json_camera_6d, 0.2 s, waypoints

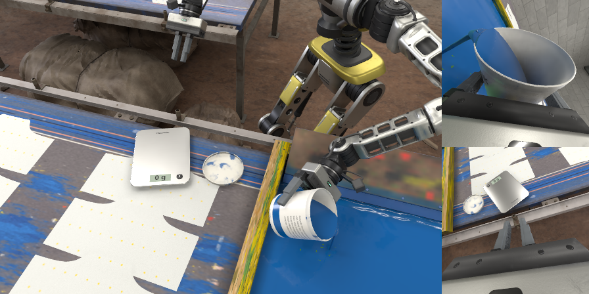R -128 -276 1112, -25 96 14, -92 -28 28, 20. L 174 160 837, -63 71 -30, -59 -70 -42, 106. Camera 858, -3 -65 -76
{"right": {"position": [-0.128, -0.276, 1.112], "rotation": [-0.304, 0.061, -0.951, -0.919, -0.283, 0.275], "gripper": 0.020}, "left": {"position": [0.174, 0.160, 0.837], "rotation": [0.505, 0.089, -0.859, -0.585, -0.696, -0.416], "gripper": 0.106}}

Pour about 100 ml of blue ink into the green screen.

{"right": {"position": [-0.128, -0.277, 1.112], "rotation": [-0.304, 0.061, -0.951, -0.919, -0.283, 0.275], "gripper": 0.020}, "left": {"position": [0.174, 0.159, 0.837], "rotation": [0.497, 0.073, -0.865, -0.596, -0.696, -0.400], "gripper": 0.095}}
